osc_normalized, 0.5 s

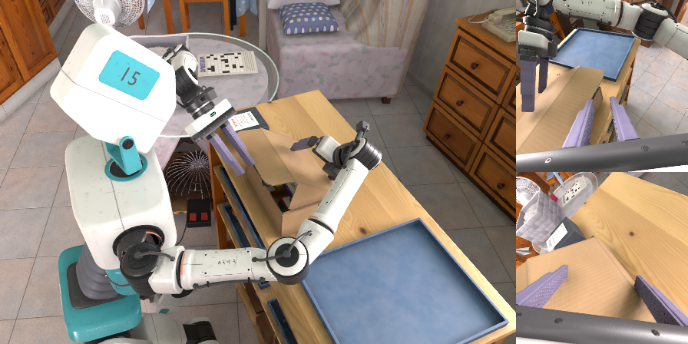R 563 -45 981, -6 72 -69, 62 -52 -59, 128. L 347 -62 1059, 37 -63 -68, -86 -51 0, 31. Base. Camera 66 -832 1856, 27 65 -71, 92 -38 0

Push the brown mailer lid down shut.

[0.000, 0.000, 0.000, 0.000, 0.000, 0.000, -0.99, 0.168, 0.003, -0.324, 0.016, 0.005, 0.005, 0.49, 0.000, 0.000, 0.000]
